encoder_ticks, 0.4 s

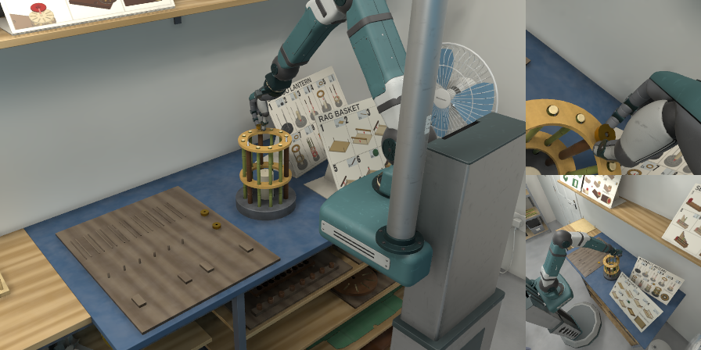R joints 8 29 108 6 0, 637 -66 1099, 0 0 -100, 99 -14 0, 10, tips 14 30 125, 15 65 125, 7 44 70. Torso joints 778. Base. Camera -541 906 1764, 67 -56 -48, -65 -76 -2
2139,2377,3275,2120,2046,10,14,30,125,15,65,125,7,44,70,778,0,0,2048

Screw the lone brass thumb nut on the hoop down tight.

2139,2377,3275,2121,2046,17,9,26,125,22,69,125,7,44,69,778,0,0,2048
